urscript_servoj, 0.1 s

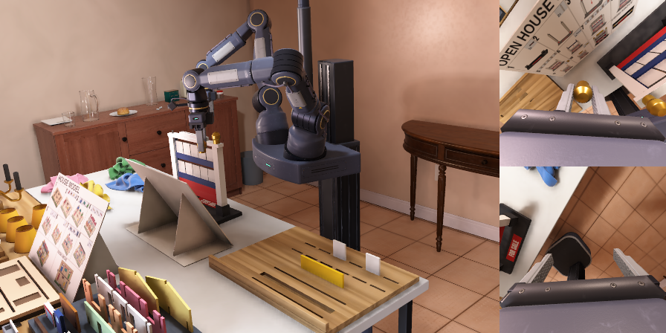R joints 4 -6 -30 120 -24 56 10, 269 -411 297, 0 0 -100, -52 -85 0, 110. L joints 36 40 67 96 125 -84 16, 465 197 322, 0 0 -100, -46 -89 0, 30. Torso joints 588. Base. Camera 865 1778 737, -32 -90 -29, -93 35 -7
servoj([0.0618, -0.0971, -0.5210, 2.0887, -0.4127, 0.9754, 0.1728]) # right
rq_move(0) # right
servoj([0.6235, 0.7063, 1.1706, 1.6679, 2.1898, -1.4737, 0.2779]) # left
rq_move(185) # left
set_torso([0.588])
set_base([0.000, 0.000, 0.0000])

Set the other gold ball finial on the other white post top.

servoj([0.0617, -0.0972, -0.5212, 2.0881, -0.4117, 0.9760, 0.1717]) # right
servoj([0.4526, 0.7028, 1.0934, 1.6320, 2.2363, -1.4672, 0.6457]) # left
rq_move(253) # left
set_base([0.000, 0.000, 0.0003])
